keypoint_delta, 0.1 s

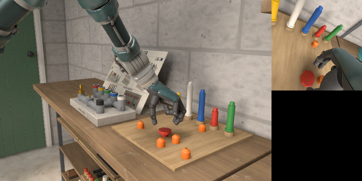R 96 258 681, 1 100 1, 99 -1 12, 53, tips 15 13 124, 23 81 125, 6 81 125, -10 41 66, -21 39 60. Base. Camera 322, 0 23 97, 100 0 0

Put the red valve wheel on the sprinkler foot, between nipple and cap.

R499518502501499499501500499t500500500i500500500r500500500l500500500 B500500500
